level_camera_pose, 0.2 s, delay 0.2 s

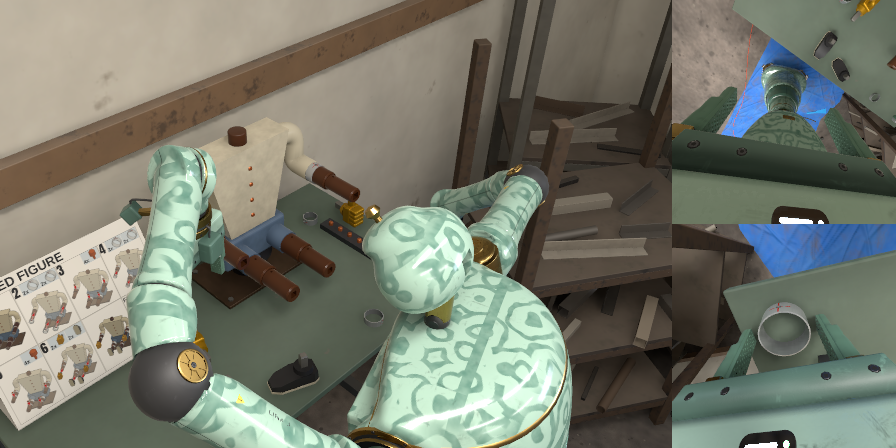R 299 1245 1420, 0 100 0, -67 0 -74, 75. L -194 756 806, 0 100 0, 41 0 91, 110. Base. Camera 1268, 1 61 79, 100 -2 0
R575811605500600500433500426075 L451689451500600500541500591110 B500500500

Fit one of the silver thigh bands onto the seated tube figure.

R575811605500600501433501426054
